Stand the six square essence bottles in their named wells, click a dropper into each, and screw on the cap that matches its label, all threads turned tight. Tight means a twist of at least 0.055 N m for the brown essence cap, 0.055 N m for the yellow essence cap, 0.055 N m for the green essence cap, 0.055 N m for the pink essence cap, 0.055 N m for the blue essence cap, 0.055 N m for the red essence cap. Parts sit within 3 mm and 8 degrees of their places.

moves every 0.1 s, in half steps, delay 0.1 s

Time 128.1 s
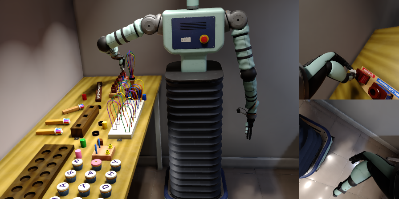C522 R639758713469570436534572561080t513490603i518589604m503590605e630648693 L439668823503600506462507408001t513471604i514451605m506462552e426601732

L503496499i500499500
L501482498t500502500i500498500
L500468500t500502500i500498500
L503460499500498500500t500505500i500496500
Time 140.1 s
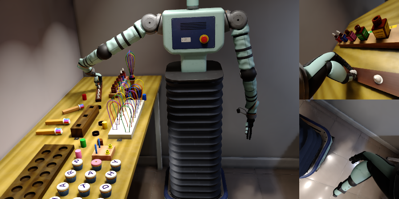C522 R639758713469570436534572561080t513490603i518589604m503590605e630647694 L401681779500600500443500418001t513472604i514453605m506464558e427607711

L512440503m500500497
L527430510500502500500
L546428518
L564442526499504497500t501489496m500500498
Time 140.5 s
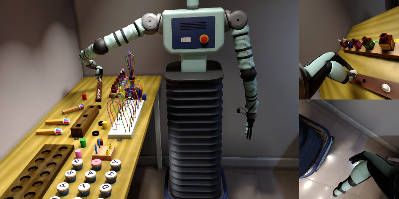C522 R639758712469570436534571561080t513490603i518589604m503590605e630647694 L406667781499600500443500418001t513472604i514453605m506464555e424596705

L577458532
L581474537500502500500e491470506
L584486536500504500500m500499499e492476516
L581494534
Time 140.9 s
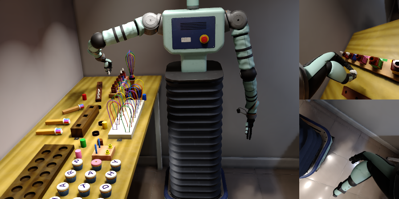C522 R639758712469570436534572561080t513490603i518589604m503590605e630648694 L424661788499600500440499420001t513472604i514452605m506463554e422589706

L571502530501502498500
L552510523501502498500
L533512512
L516506505
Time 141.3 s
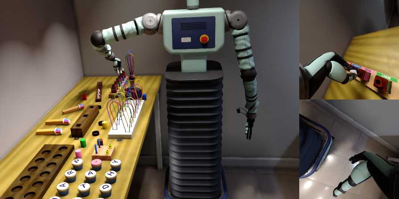C522 R639758713469570436534572561080t513490603i518589604m503590605e630648694 L435663793500600500440500420002t513472604i514452605m506463553e422590710

L506500502
hold
hold
L501502503491502499500
L499506504479500498500
